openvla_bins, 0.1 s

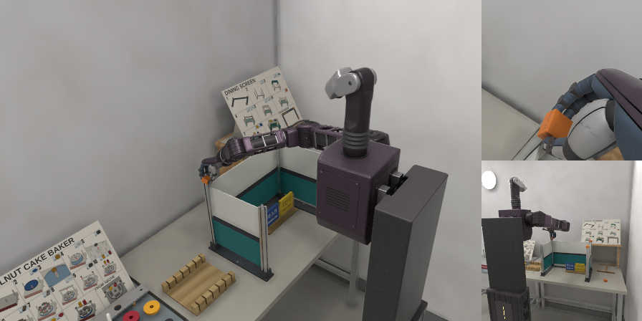R -128 69 1541, -20 84 50, -74 -46 48, 24, tips 11 21 104, 19 58 105, 4 59 105, -11 53 102, -24 55 92. Base. Camera 1157, -7 -87 -50

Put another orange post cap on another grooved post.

127 128 129 129 132 120 31 128 128 128 128 128 128 128 128 128 128 128 128 128 128 128 128 128 128
